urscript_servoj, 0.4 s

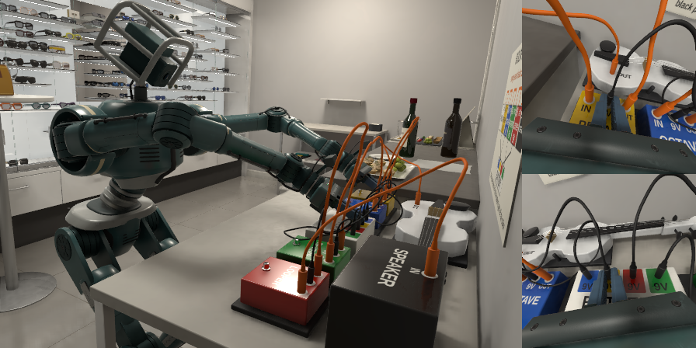R joints 104 -3 -123 64 -130 41 89, 695 72 891, 85 18 -50, 21 -98 1, 9. L joints 105 54 -120 84 -135 29 67, 689 368 893, 86 3 -50, 3 -100 0, 9. Torso joints 261. Base. Camera 915 -787 1179, -49 84 -22, 86 51 4
servoj([1.8108, -0.0594, -2.1395, 1.1140, -2.2734, 0.7203, 1.5593]) # right
rq_move(234) # right
servoj([1.8331, 0.9510, -2.0863, 1.4705, -2.3597, 0.5112, 1.1728]) # left
rq_move(234) # left
set_torso([0.261])
set_base([0.000, 0.000, 0.0000])

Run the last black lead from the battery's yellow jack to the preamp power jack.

servoj([1.8105, -0.0603, -2.1400, 1.1138, -2.2819, 0.7226, 1.5638]) # right
rq_move(199) # right
servoj([1.8281, 0.9547, -2.0793, 1.4726, -2.3744, 0.5088, 1.1834]) # left
rq_move(199) # left
set_base([0.000, 0.000, 0.0002])
